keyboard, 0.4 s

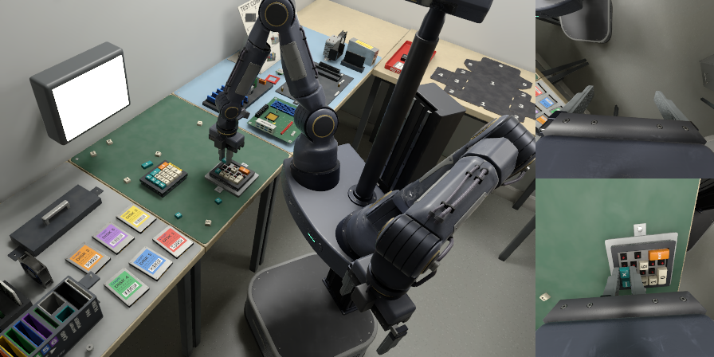R -30 992 1048, 0 100 0, 84 0 -55, 17. L 255 696 353, 0 100 0, 42 0 -91, 110. Base. Camera 1054, 8 71 70, 99 -11 0

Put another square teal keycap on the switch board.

R> f12 w1 q1 x4
